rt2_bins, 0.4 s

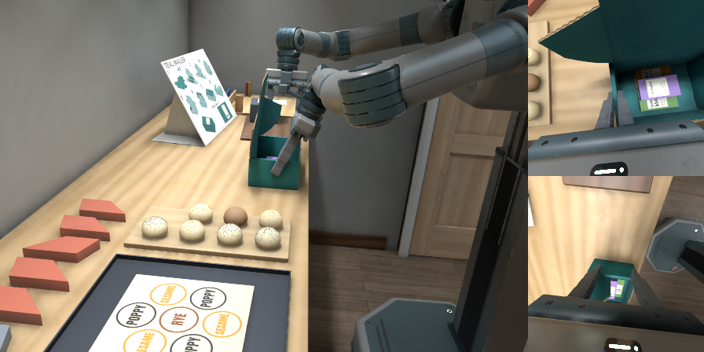R 587 -140 110, 2 24 -97, -100 2 -1, 71. L 593 102 56, 41 0 -91, -2 -100 -1, 9. Base. Camera 582 1232 489, 4 -93 -37, -100 -6 5

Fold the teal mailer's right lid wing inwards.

0 126 143 120 125 128 129 114 128 128 128 128 128 128 255 128 128 128
